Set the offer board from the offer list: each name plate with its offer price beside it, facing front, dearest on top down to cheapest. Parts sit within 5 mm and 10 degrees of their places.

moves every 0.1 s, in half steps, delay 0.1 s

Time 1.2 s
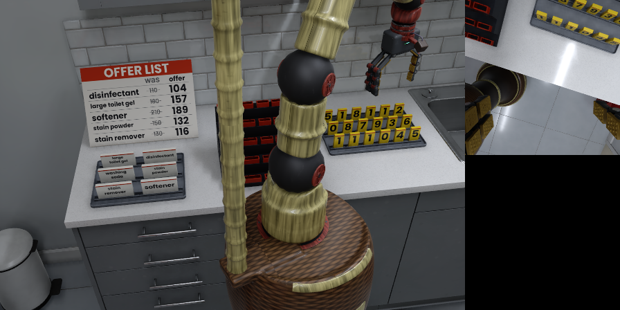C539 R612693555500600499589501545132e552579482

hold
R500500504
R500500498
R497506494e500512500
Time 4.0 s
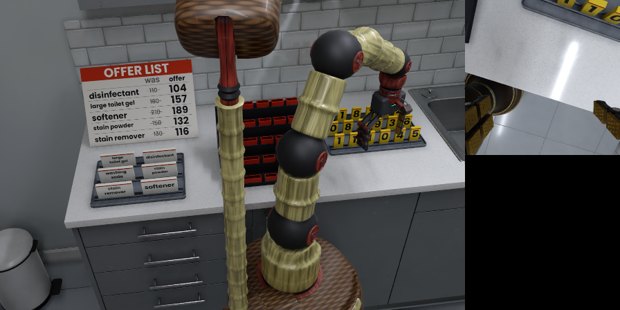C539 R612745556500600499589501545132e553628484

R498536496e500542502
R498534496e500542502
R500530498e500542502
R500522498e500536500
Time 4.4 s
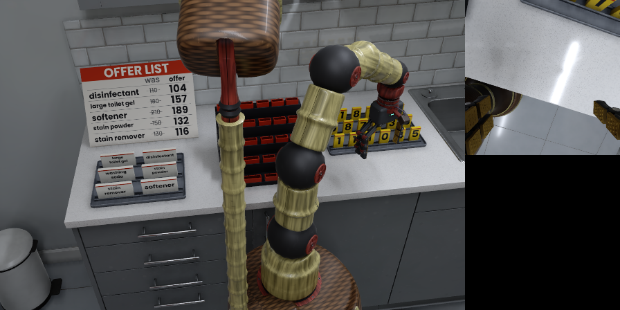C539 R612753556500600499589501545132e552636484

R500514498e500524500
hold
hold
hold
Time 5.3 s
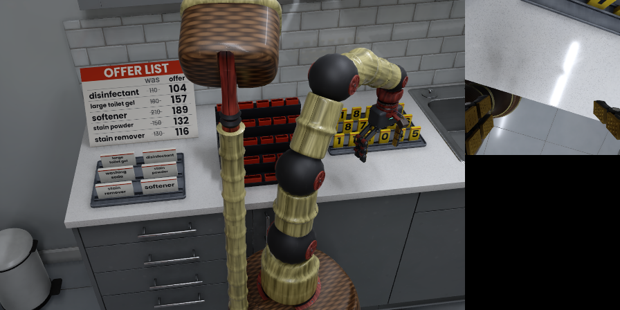C539 R611756556500600499589501545132e552641483

R444458507500492500500
R426444509500492500460
R413438510500490502460
R405438513500486502460
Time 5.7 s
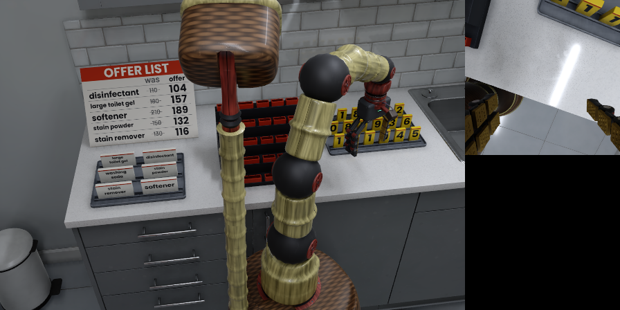C539 R600748558500600499587500550115e545639478

R403442515500484502460
R399448515500484502460
R395456515500482502460
R393462514500480502460
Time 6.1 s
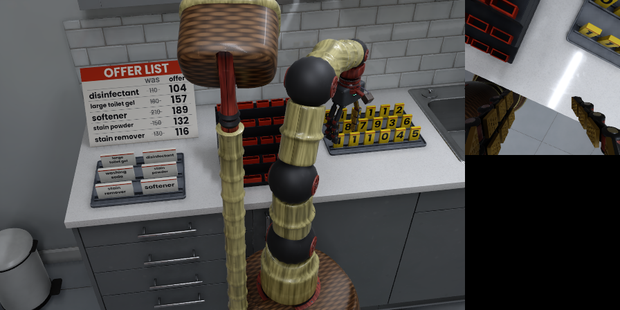C539 R580736561501600499581500559078e537637471

R391466514500478504460
R391468516500478504466
R389470516500476502500
R389474516500476502500
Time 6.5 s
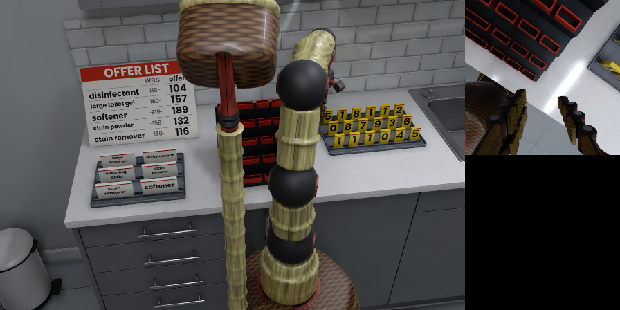C539 R557729565501600499571500570042e533636467

R387478516500476504500
R387484516500474504500
R387488516500474504500
R387494516500474502500
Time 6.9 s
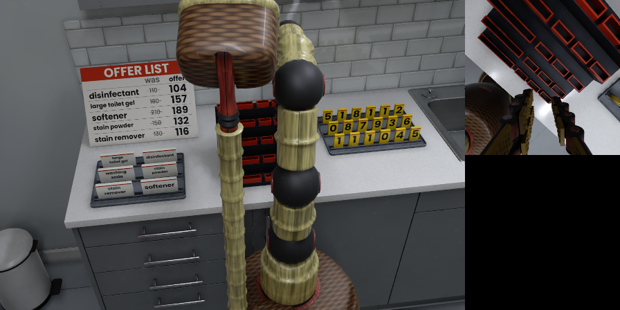C539 R534725569501600499557500582026e531635467

R387496516500474502500
R387502516500474504500
R389506518500474504500
R389510518500474504500
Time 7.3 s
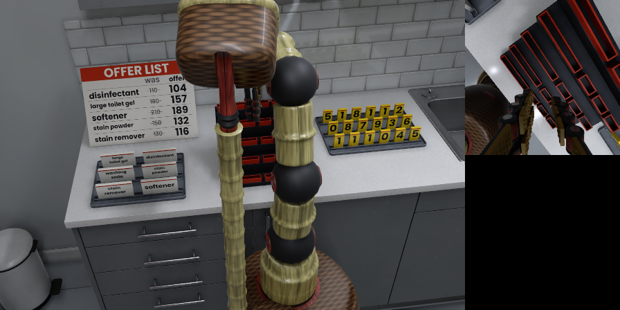C539 R510724573501600499541500591026e528636472

R389514518500474504500
R389520516500476502500
R389522516502476502500
R391526516502476504500
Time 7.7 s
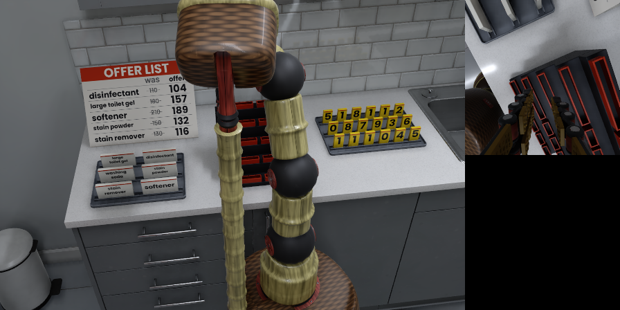C539 R486727577501600499524501597026e522638481

R393528516500478504500
R395534517500480502500
R395538517500480502500
R397542517500482504500
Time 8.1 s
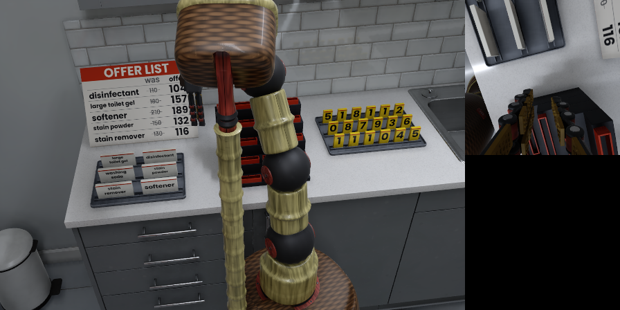C539 R463733581501600499508501600026e512642491

R399546515500484504500
R405552515500486502500
R411556514502488502500
R423558513502490504500
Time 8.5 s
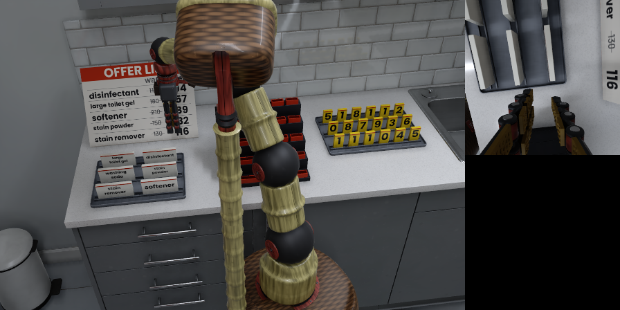C539 R441743584501600499496501600026e500649501

R439556512500492504500
R461550508500494502500
R478544504
R490532501
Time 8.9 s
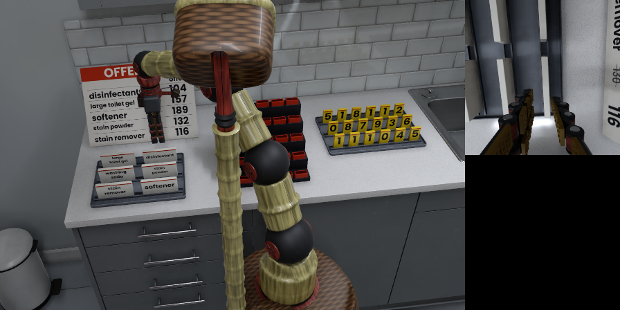C539 R428756587501600499490501599026e490656508

R498518500
R502506500
R504500500500498502500
hold
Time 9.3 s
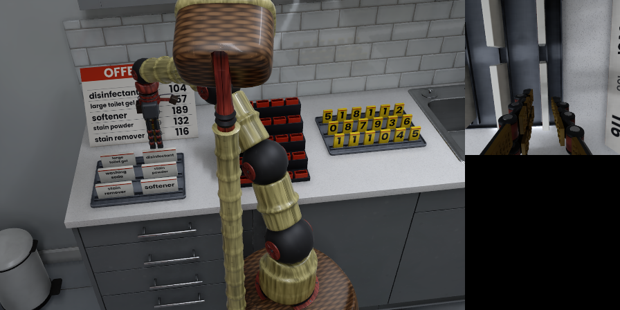C539 R426761587501600500489501599026e489658509

hold
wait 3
R506494497
hold
R504494500
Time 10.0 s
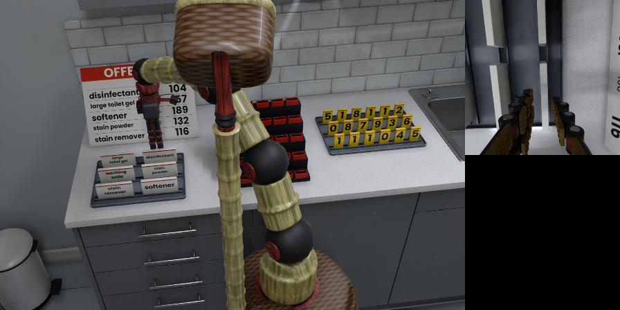C539 R426761587500600500488500599026e489658509

hold
hold
R504506502500502500500
R506518503
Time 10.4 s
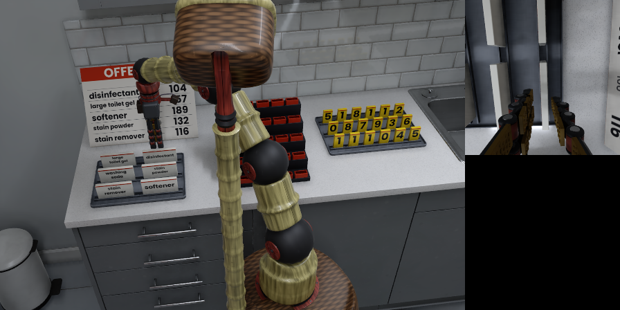C539 R426760587500600500488500599026e489658509

R506536503
R504546504
R504546500
R504538500
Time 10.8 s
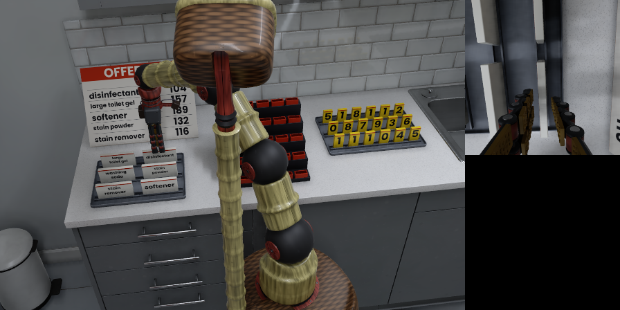C539 R427768588500600499489501599026e488660511

R504526498
R504514498
R502504498
R502498500
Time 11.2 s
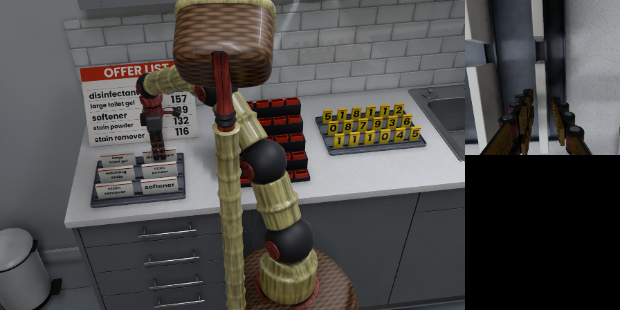C539 R427775588500600499489501599026e487662512

hold
R502496500500500500474
hold
hold
hold
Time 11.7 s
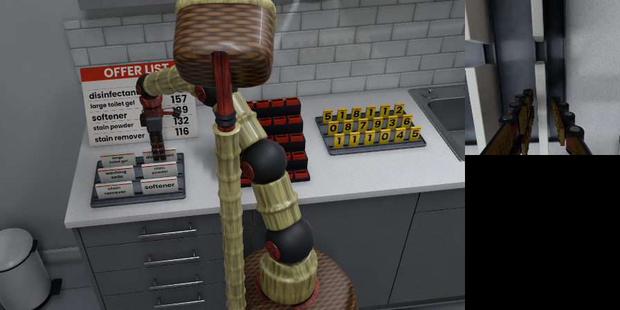C539 R427775588500600499489501599026e487662512

hold
hold
hold
hold
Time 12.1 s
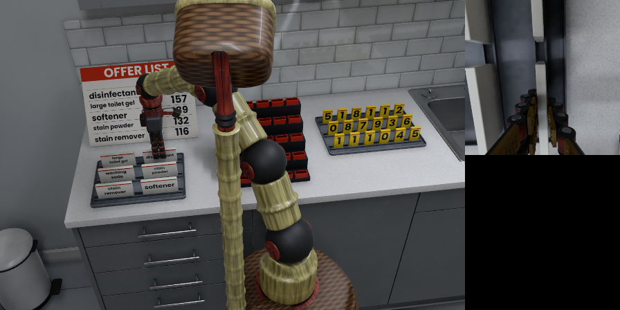C539 R427775588500600499489501599012e487662512

R504494500
R504486500
R504474498
R506452495
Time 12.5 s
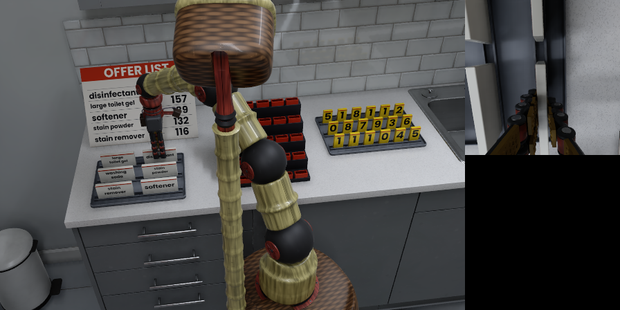C539 R427774588500600499489501599012e487662512

R511434491
R528424477
R549424459
R566432448
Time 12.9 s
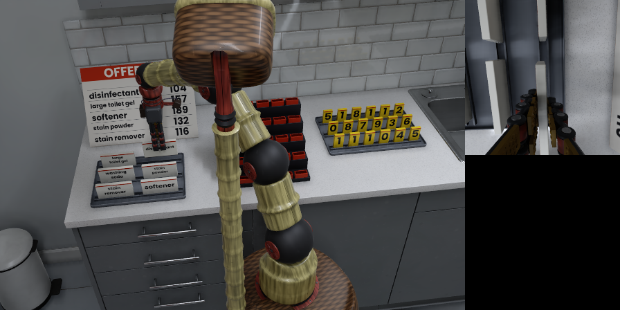C539 R429763586500600500489500599012e491657508

R577442441
R585458440
R587468442
R591478444
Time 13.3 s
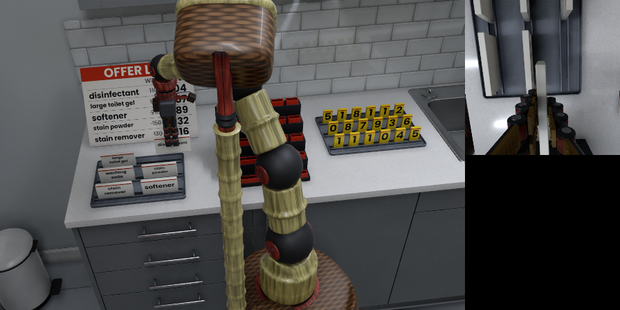C539 R444751574499600500489500599012e504646494

R596480447
R600484451
R602486455
R605490462
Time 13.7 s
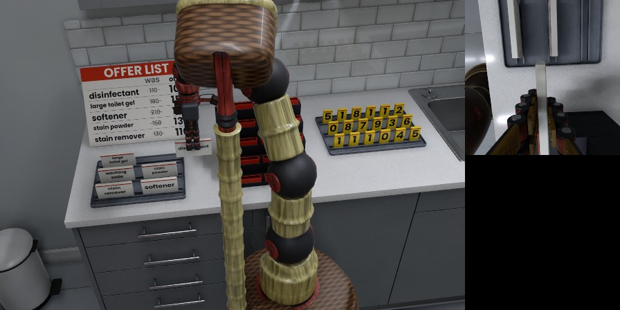C539 R463747563499600500489500599012e517640480

R608494470500500498500
R606506478
R601518487
R588532494
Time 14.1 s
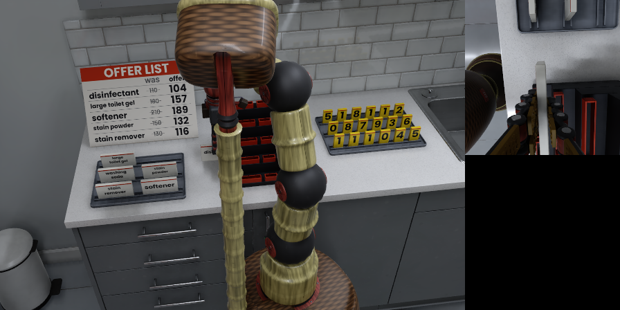C539 R485746556499600500489500599012e526637468

R570538500
R548540502
R530536501
R516528499
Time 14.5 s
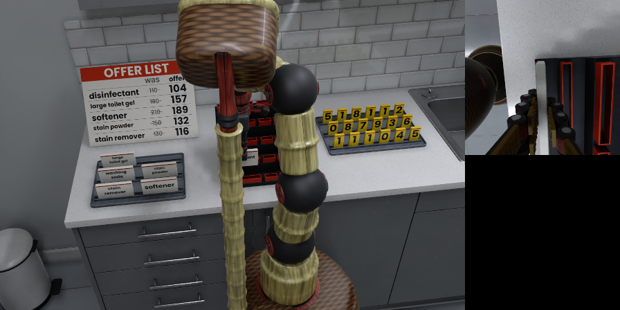C539 R500754556499600499489501599012e528638466

R508516499
hold
hold
hold
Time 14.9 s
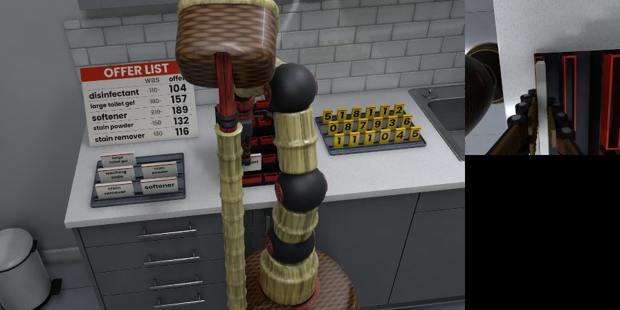C539 R502759556500600499489501599012e528638468

R500510496
R497520494
R497524494
R500520496e493498517
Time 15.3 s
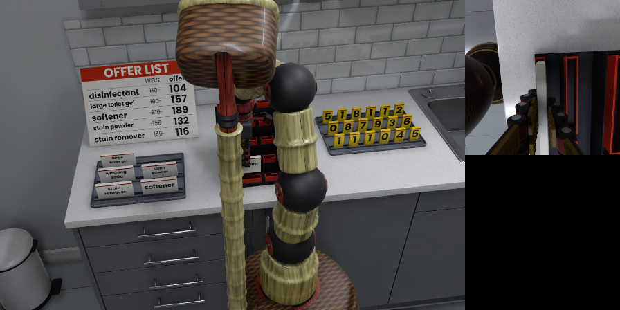C539 R501761555500600499489500599012e527638469

R502518498e493498517
R502518498e493502517
R502520498e493506515
R502518498e493504515
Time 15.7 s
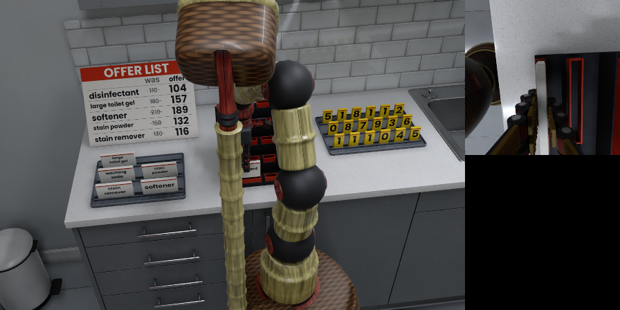C539 R501766555500600499489501599012e526638472

R502518498e493504515
R502516500e495504514
Re495504510
hold
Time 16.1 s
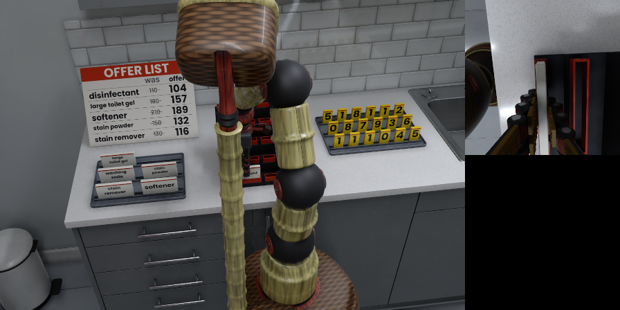C539 R501771555500600499489501599012e526639474

hold
R502500498500500500515
hold
hold
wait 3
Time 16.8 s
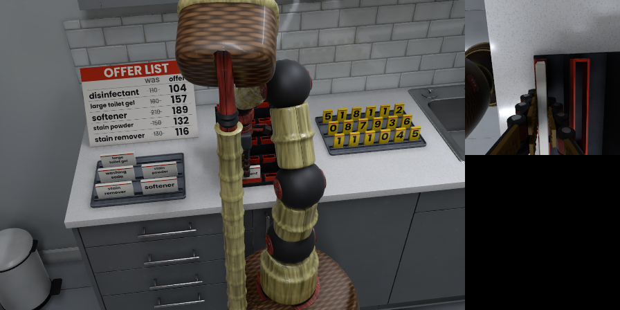C539 R501771555500600500489500599013e526639474

hold
hold
R502490498
R502482500
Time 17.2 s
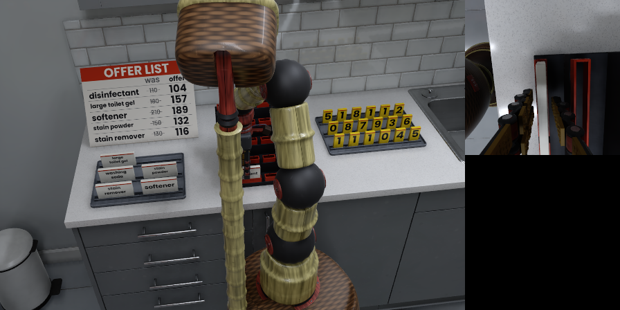C539 R501771555500600499489501599027e526639474

R502464500
R500444498
R486426497
R465416495
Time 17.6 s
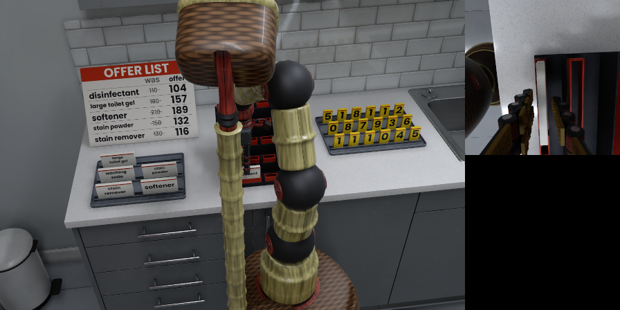C539 R501764555500600499489501599027e527638470

R439422491
R415438490
R398458487
R392472488
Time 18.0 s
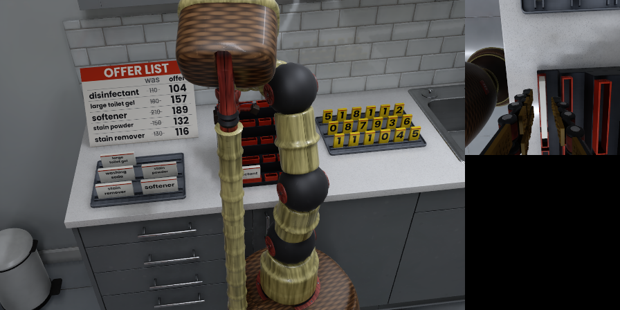C539 R489749553500600500489500599027e527637466

R390484486
R390492486
R390498486
R390500486
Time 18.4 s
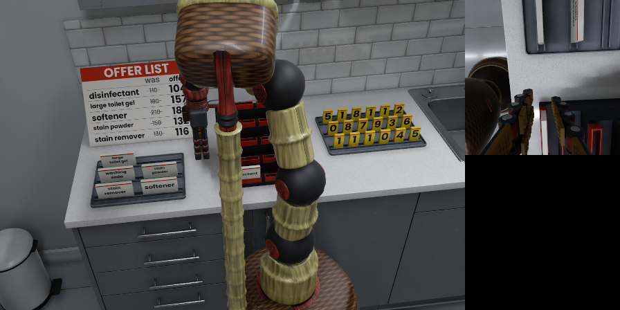C539 R466745551501600500489500599027e521637471

R390502486
R390502486
R390502486
R392502488
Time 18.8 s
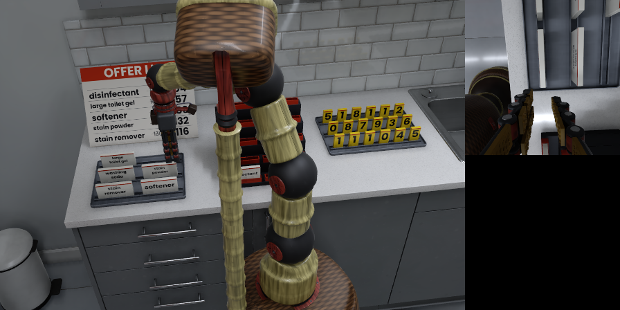C539 R442745549501600500489500599027e510640478

R392506488
R390512486
R392520486
R398528487
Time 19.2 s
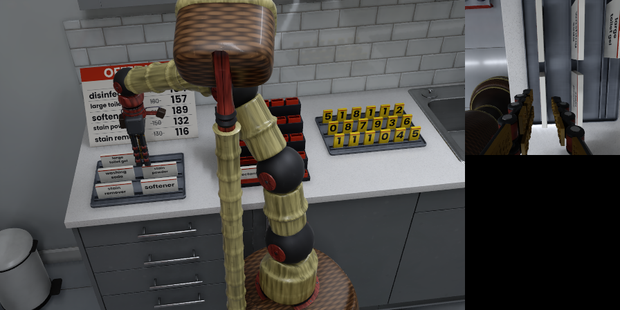C539 R419747547501600500489500599027e496645484

R411536488
R427542491
R445544493
R465544495
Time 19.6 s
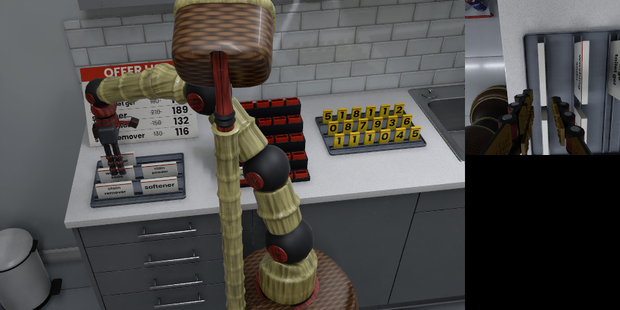C539 R399754545501600500489500599027e482652489

R484536495
R496524496
R500512498
hold
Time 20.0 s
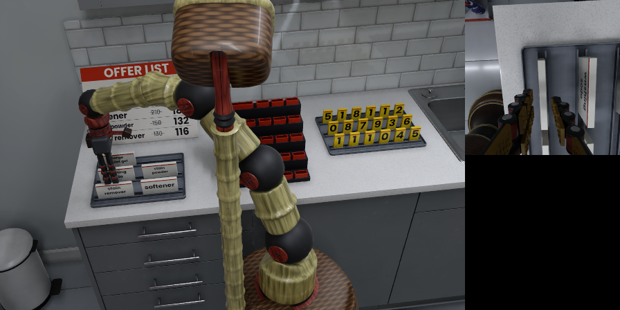C539 R394762544501600500489500599027e477656491

hold
hold
hold
R504504500
R502514500
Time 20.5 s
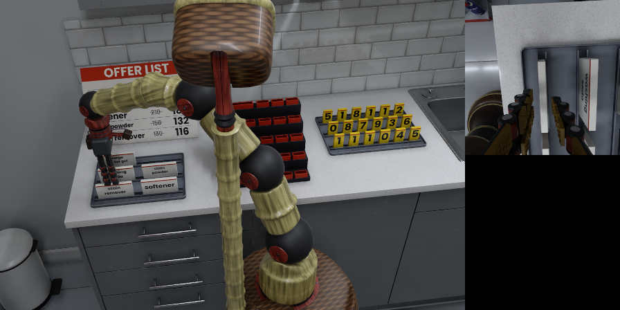C539 R394763544500600500489500599027e477656491

R502528500498498500500
R502538500
R502538502
R504530500
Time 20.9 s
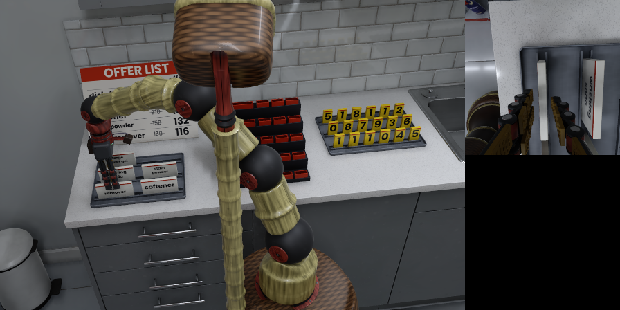C539 R394769544500600499488501599027e475658492

R504518498502500502500
R504510498
hold
hold
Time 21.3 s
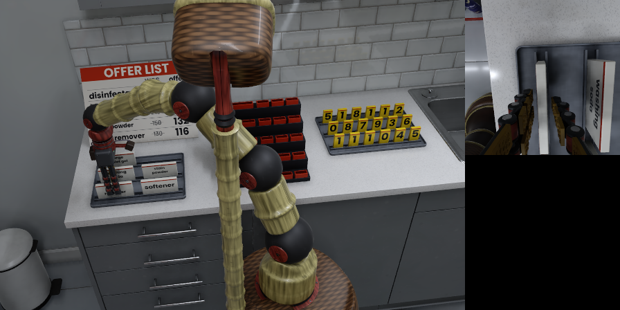C539 R394775544500600500488500599027e474659493

R502496500500500500474
hold
hold
hold
hold
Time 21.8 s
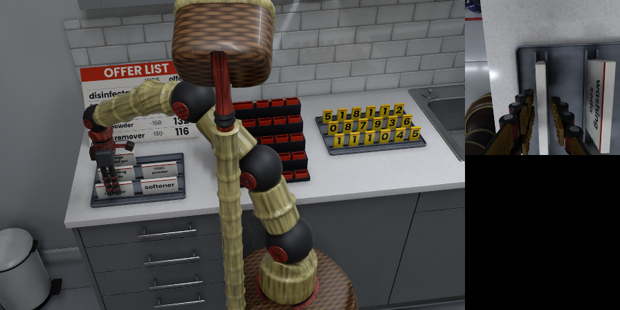C539 R394775544500600500488500599022e474659493

hold
hold
hold
hold
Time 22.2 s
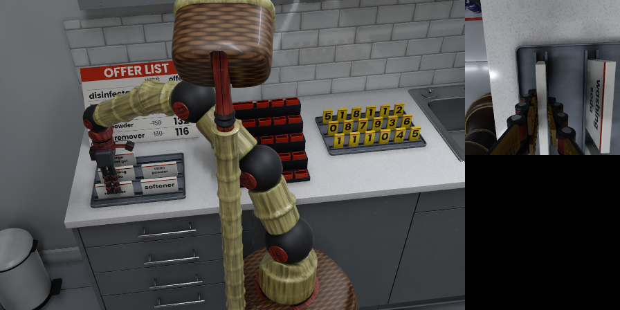C539 R394775544500600500488500599012e474659493

R504486500
R504474500
R504450500
R510430499
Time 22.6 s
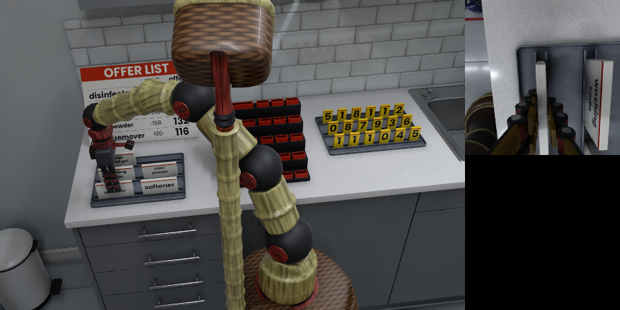C539 R394773544500600500488500599012e475659493

R524410504
R545406508
R570416514
R590434518
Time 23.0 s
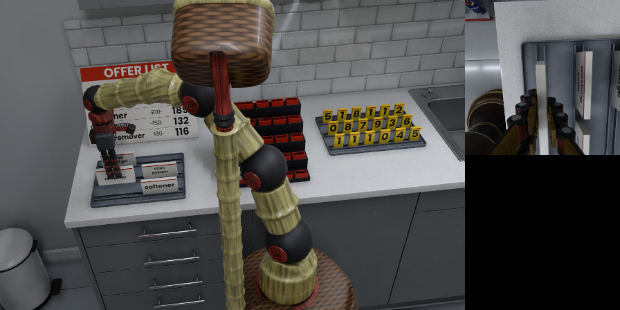C539 R398757545500600500488500599012e482652489

R600452521
R606462523
R610474522
R612482522
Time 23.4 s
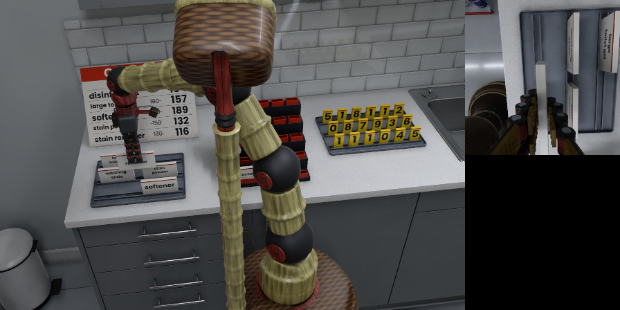C539 R418746550499600500488500599012e497645485

R613488524
R613488524
R613488524
R613488524
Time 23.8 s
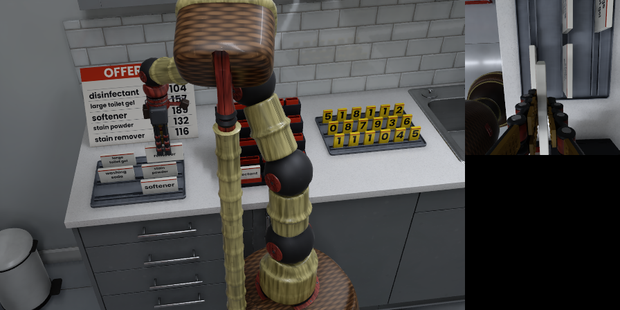C539 R441743554499600499488500599012e509641481

R613486524
R613484524
R612484522
R612488522502502498500
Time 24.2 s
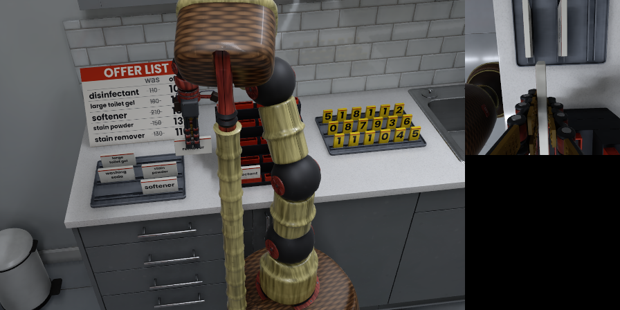C539 R464741559499600499488501599012e519638475

R612498522
R606510523
R594522522
R578530517
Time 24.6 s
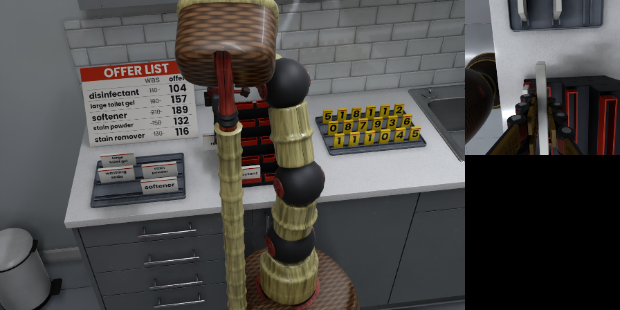C539 R487740564499600500489500599012e525637472

R555536511
R535536505
R518528502
R508518499
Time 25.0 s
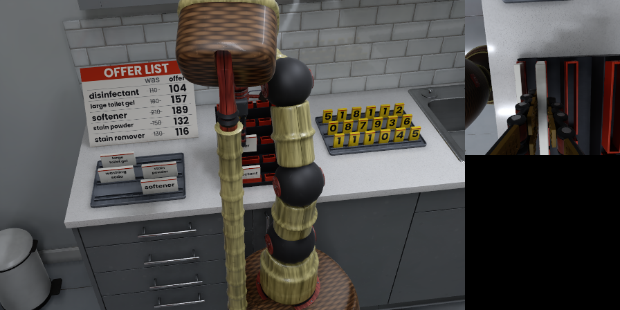C539 R499748566499600499489501599012e526638474

hold
R502500498
hold
hold
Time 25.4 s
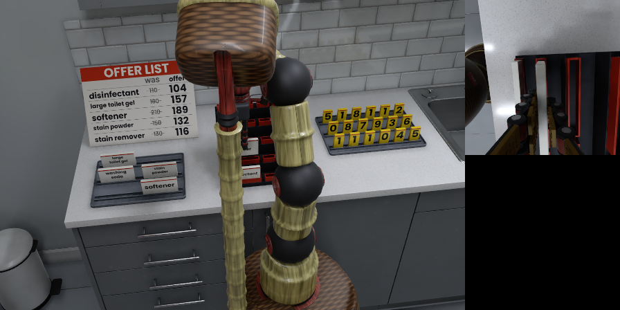C539 R500751567500600500489500599012e526638474

hold
hold
R500496498
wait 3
R502508500
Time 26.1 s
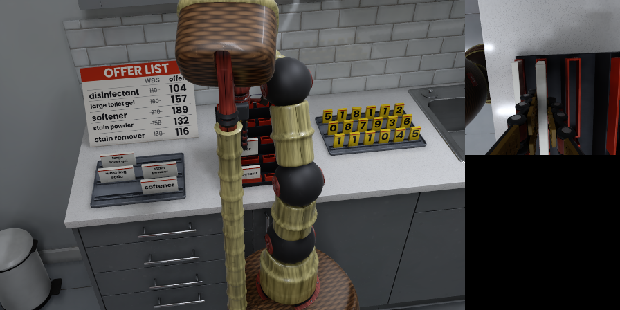C539 R500751567500600500489500599012e526638474

R502518500
R502522498
R502518498
R502516498
